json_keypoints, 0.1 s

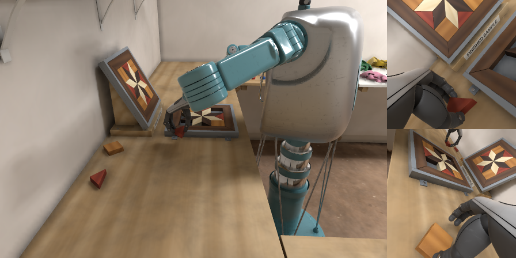R 497 -249 46, 0 0 -100, 27 96 0, 68, tips 15 5 124, 21 88 125, 4 88 125. L 381 310 70, -8 -2 -100, -93 -35 8, 29, tips 15 -25 124, 21 -68 125, 4 -70 125. Base. Camera -129 998 519, 48 -74 -47, -84 -54 0
{"right": {"points": [497.8, -248.5, 165.6, 485.4, -291.0, 45.7, 509.4, -206.4, 45.6], "thumb": [14.8, 5.1, 124.4], "index": [21.5, 87.7, 125.2], "middle": [3.6, 88.5, 125.4]}, "left": {"points": [390.6, 312.6, 189.5, 358.7, 301.3, 71.8, 404.2, 318.5, 67.9], "thumb": [15.2, -25.4, 123.6], "index": [21.1, -68.1, 125.1], "middle": [3.7, -70.2, 125.1]}, "base": [0.0, 0.0, 0.000]}

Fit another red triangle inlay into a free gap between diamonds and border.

{"right": {"points": [497.9, -248.5, 165.5, 485.5, -291.1, 45.6, 509.5, -206.2, 45.4], "thumb": [14.8, 4.9, 124.4], "index": [21.4, 87.9, 125.1], "middle": [3.6, 88.7, 125.4]}, "left": {"points": [390.8, 278.8, 189.4, 362.3, 276.8, 71.5, 396.3, 279.2, 68.3], "thumb": [16.4, -35.5, 121.6], "index": [21.2, -61.6, 123.8], "middle": [3.9, -65.2, 124.1]}, "base": [0.1, -0.1, 0.000]}
